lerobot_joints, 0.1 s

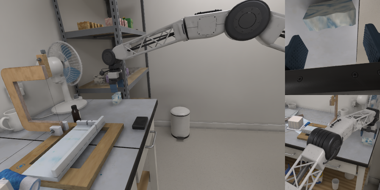R joints 57 51 5 46 0 77 -12, 676 -994 998, 0 0 -100, -71 -71 0, 94. Camera 984 -171 1236, -48 -82 -33, -84 53 -9
{"j1.pos": 56.6, "j2.pos": 51.3, "j3.pos": 5.3, "j4.pos": 46.4, "j5.pos": 0.0, "j6.pos": 77.2, "j7.pos": -11.7, "grip.pos": 100}

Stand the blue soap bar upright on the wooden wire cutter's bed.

{"j1.pos": 56.4, "j2.pos": 53.3, "j3.pos": 5.1, "j4.pos": 44.6, "j5.pos": 0.1, "j6.pos": 77.0, "j7.pos": -11.6, "grip.pos": 100}
